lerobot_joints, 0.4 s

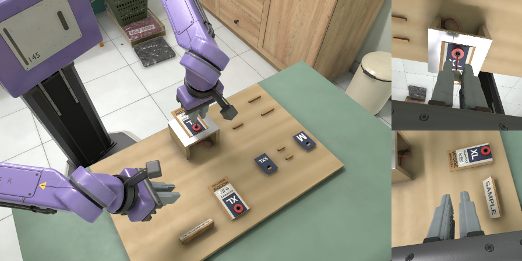R joints 96 34 79 66 109 64 -67, 671 -110 974, 22 61 -76, 94 -34 0, 13. L joints 112 3 53 48 96 115 -25, 592 85 1001, -21 8 -98, -35 -94 0, 15. Torso joints 727. Camera 906 -266 1568, -40 44 -80, 78 63 -5
{"right_j1.pos": 95.6, "right_j2.pos": 34.1, "right_j3.pos": 78.9, "right_j4.pos": 66.4, "right_j5.pos": 109.3, "right_j6.pos": 64.5, "right_j7.pos": -66.5, "right_grip.pos": 14, "left_j1.pos": 112.3, "left_j2.pos": 2.9, "left_j3.pos": 52.6, "left_j4.pos": 47.7, "left_j5.pos": 95.9, "left_j6.pos": 114.8, "left_j7.pos": -24.9, "left_grip.pos": 16, "t1.pos": 726.7}

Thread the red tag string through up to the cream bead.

{"right_j1.pos": 95.6, "right_j2.pos": 34.2, "right_j3.pos": 78.9, "right_j4.pos": 66.5, "right_j5.pos": 109.4, "right_j6.pos": 64.5, "right_j7.pos": -66.5, "right_grip.pos": 14, "left_j1.pos": 106.1, "left_j2.pos": -1.6, "left_j3.pos": 49.9, "left_j4.pos": 39.3, "left_j5.pos": 95.1, "left_j6.pos": 118.3, "left_j7.pos": -29.8, "left_grip.pos": 9, "t1.pos": 726.8}
